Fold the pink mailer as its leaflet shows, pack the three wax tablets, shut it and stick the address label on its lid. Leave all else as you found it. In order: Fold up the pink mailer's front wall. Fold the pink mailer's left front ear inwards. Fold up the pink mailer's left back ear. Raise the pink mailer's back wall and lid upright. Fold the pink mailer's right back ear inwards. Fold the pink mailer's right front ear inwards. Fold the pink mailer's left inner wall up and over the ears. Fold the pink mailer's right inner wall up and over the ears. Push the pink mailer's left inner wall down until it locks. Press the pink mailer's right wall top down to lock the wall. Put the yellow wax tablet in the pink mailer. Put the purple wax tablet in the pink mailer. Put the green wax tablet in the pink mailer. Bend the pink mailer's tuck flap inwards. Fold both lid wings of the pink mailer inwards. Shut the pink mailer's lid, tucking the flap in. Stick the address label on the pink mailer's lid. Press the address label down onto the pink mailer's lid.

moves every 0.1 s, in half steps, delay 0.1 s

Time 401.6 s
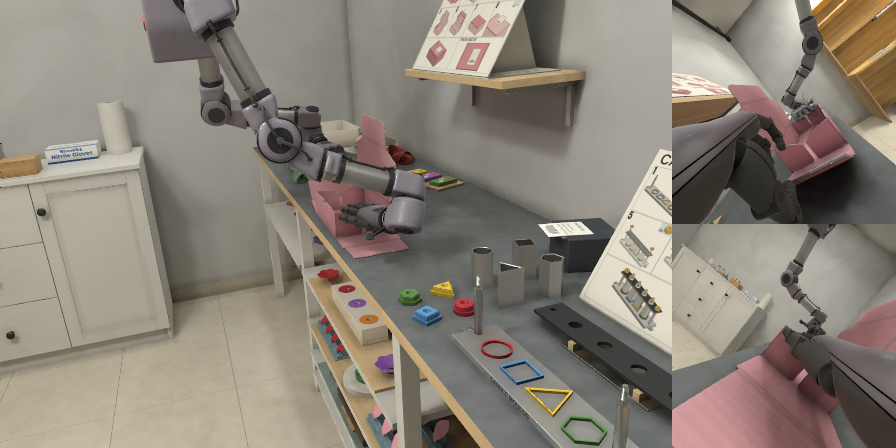C519 R506629585479586547461449577030t556604574i530644596m505653602r480645598l456622585e465554546 L488608676525581448465558574025t516481608i523425610m505456574r489460566l473462559e400552699

Ri500496504 L507444459480504492500
Ri500497504l501499502 L510448448484502493500
Ri500497504 L513452439487500496500
Ri499496505 L516460428493500499500t500499500
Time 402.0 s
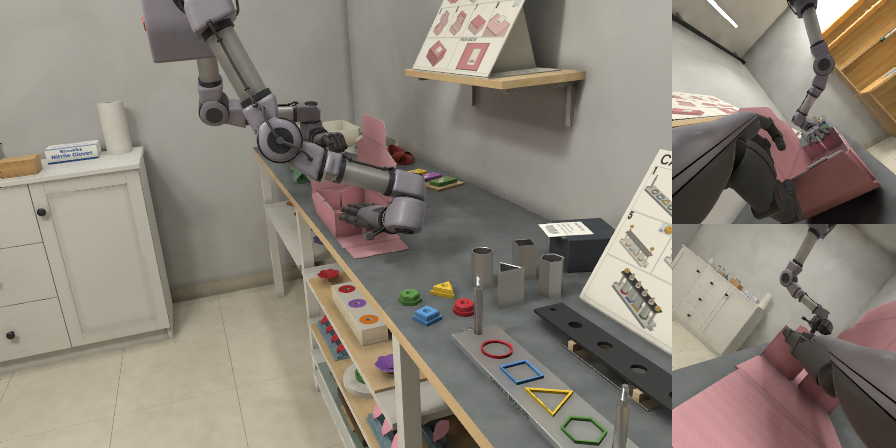C519 R506629585479586547461449576030t556604574i530645595m505653602r480645598l456623584e465554546 L490596666529572437471569566025t516480608i523425610m505456574r489460566l473462559e399552698

Ri499495505 L517468424
Ri499495506 L516478422
Ri500496504l501497503 L516488425
Ri499495505l501497504 L516496431
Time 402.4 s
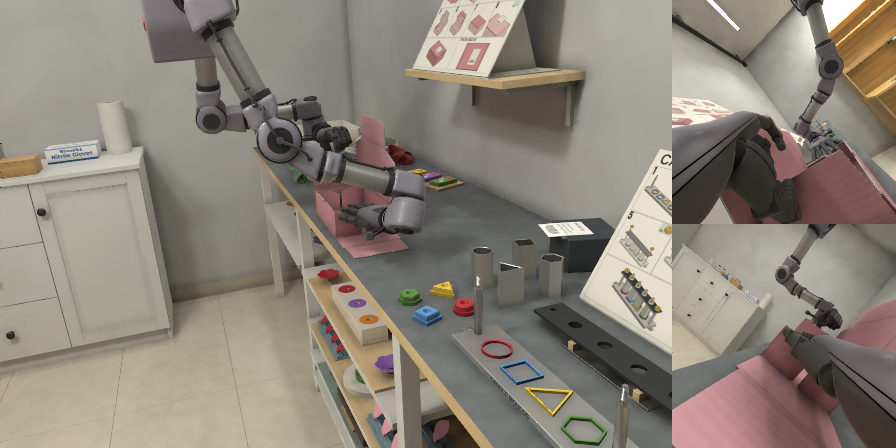C519 R506629585479586547461449576030t556604574i530644596m505653602r480645598l456623584e465554546 L494590650529571436471571565024t516480608i523425610m505456574r489460566l473462559e398556687

Rl501498503 L513502442
Rl501498503 L507502467
Ri499496505l501496505 L500500492
Ri499496504l501495506 L494492523
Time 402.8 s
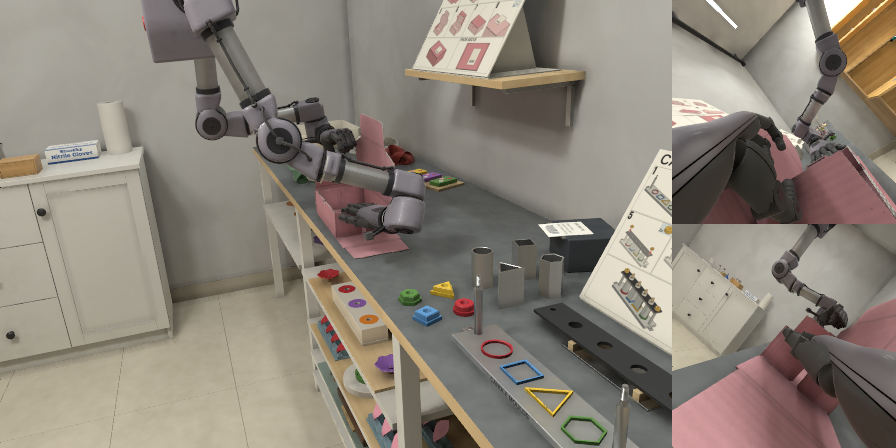C519 R506629585479586547461449576028t556604574i530642598m505653602r480645598l455623584e464554546 L497590640529571435471571564024t516480608i523425610m505456574r489460566l473462559e401559673

L489482548
Ri500497503l501495506 L482478581504502501500
L476482600508502503500
Ri500499502 L476502612510506501500t501501500
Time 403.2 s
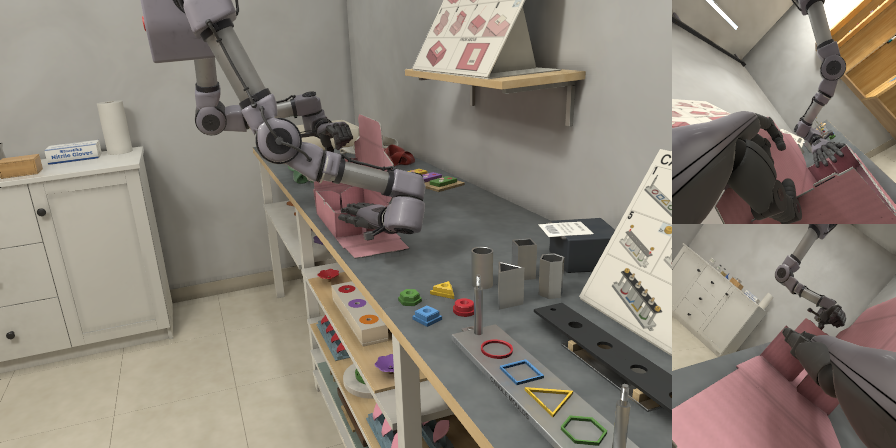C519 R506629585480586547461449576028t556604574i530641599m505653602r480645598l456622586e464554545 L494586652528572437471569566024t516479608i523425610m505456574r489460566l473462559e398557684

Rl501498502 L482526612510510501500t500502500
L486538610511510500500t500503501
Ri500498503l501495505 L483542610511512500500
Rl501498501 L480544607511512500500
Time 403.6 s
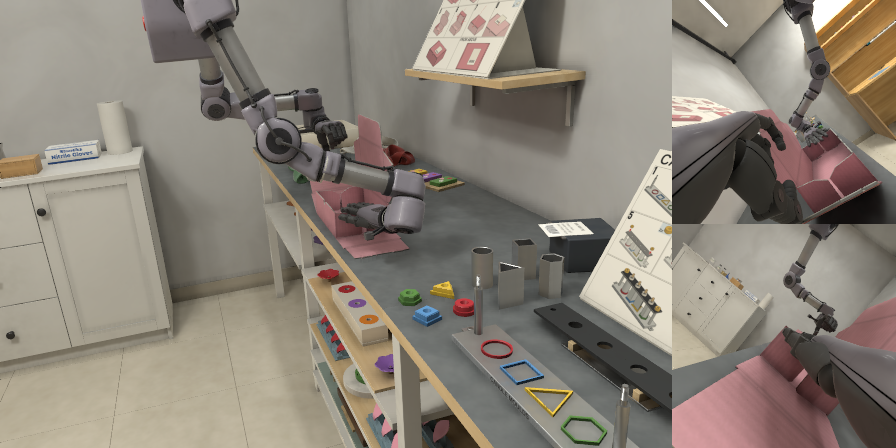C519 R506629585480586548460449576029t556604574i530643598m505653602r480645598l456622586e464554545 L489591676524577441475563573026t516481608i523425610m505456574r489460566l473462559e399548705

Ri500498502 L483548607513512501500
Ri499495506l500500499 L483564593516508504500
Ri499494507l500499499 L484576575516506507500
Ri499493507l500500499 L489554540511504506500
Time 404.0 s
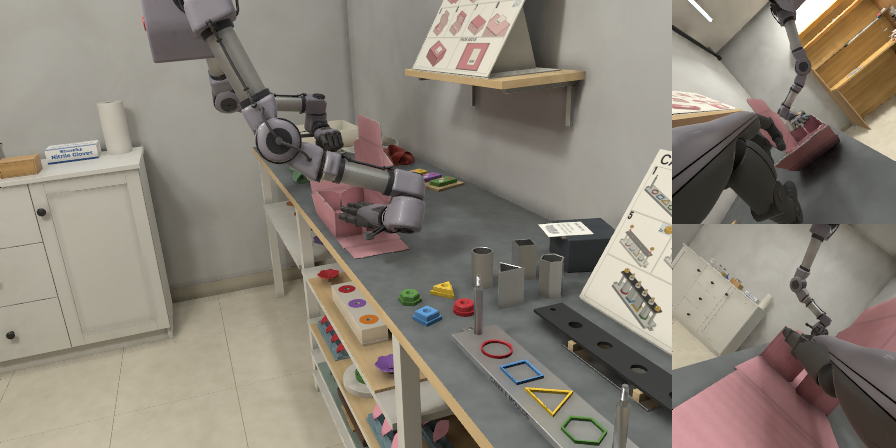C519 R506629585480585548460448576030t556604574i530644597m505653602r480645598l456621587e464554545 L485603697519583447479556580027t516482609i523425610m505456574r489460566l473462559e407544712

Rl500499499
Ri499495504l500499499 L499504501
Ri500499500l500499498
Ri500499500l500500497
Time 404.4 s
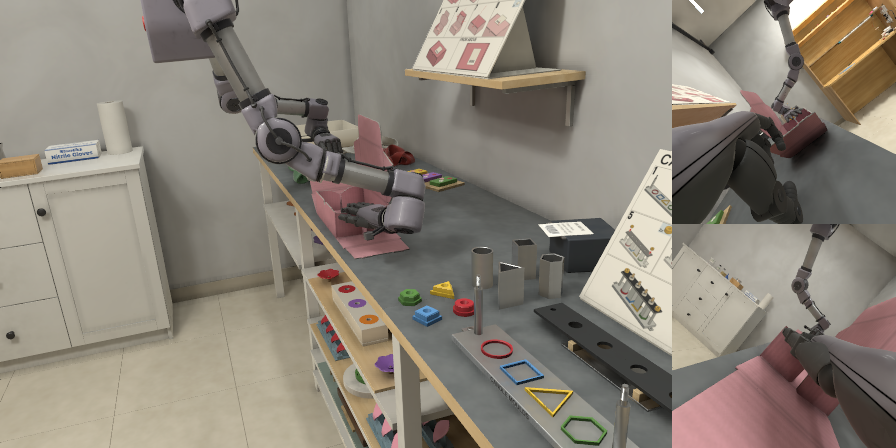C519 R506629585480586548461448576028t556604574i530641599m505653602r480645598l456622586e464554545 L484608701516585449480553582027t516482609i523425610m505456574r489460566l473462559e412545712

Ri500498501l501498499 Lt499502503i500496505m500500504r500500501
Ri500498502l500503496 Lt499509511i501487513m500497521r500502513l500502506
Ri500499501l500501500 Lt499520515i502477515m500477543r500493537l500499527
Ri500499502 Lt500526510i502478509m500445545r497457553l496475546
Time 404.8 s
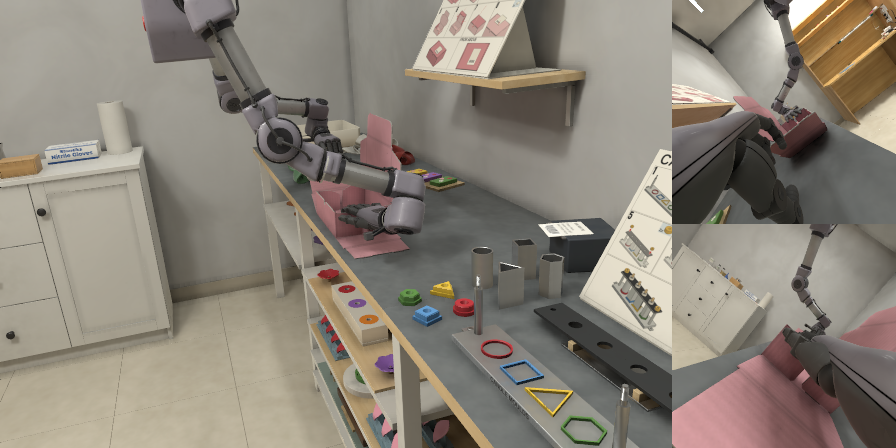C519 R506630585479586546461449577028t556604574i530642597m505653602r480645598l455623582e464554546 L484608701516585450480553582036t515487616i524416620m505456587r489462573l473464563e412545712

Rl501498503 Lt500520504i502484502m500447530r495439543l489443540
Lm500463509r496447519l488440518
Rl501498503 Lm500482500r498475502l492461499
Ri500498503l501498503 L499500501t500502500i500499500r499486498l496483494
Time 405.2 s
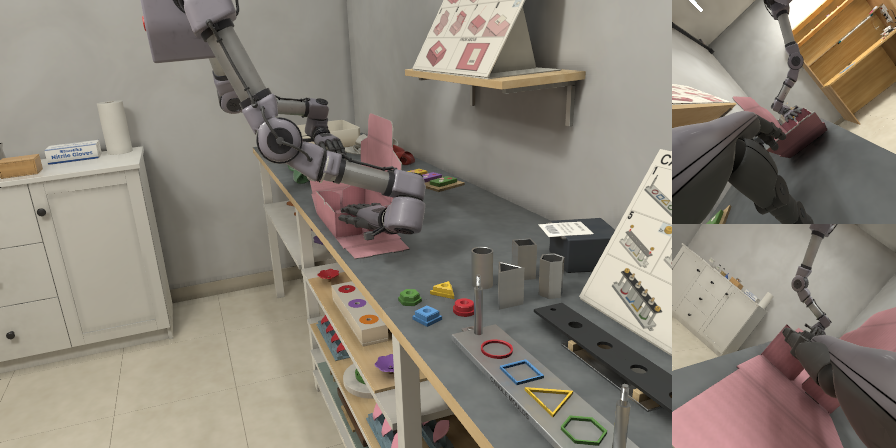C519 R506630585479586546461449577029t556604574i530643596m505653602r480645598l455623582e464554546 L484608701516585450480553582096t515511623i526395624m505401626r485404624l463409608e412545712

Rl501498503
Rl501498503 Ll499496498
Rl501498503
Ri500498503l501498504 L499502499t500493502i500502501m500503500r500503500l500502501
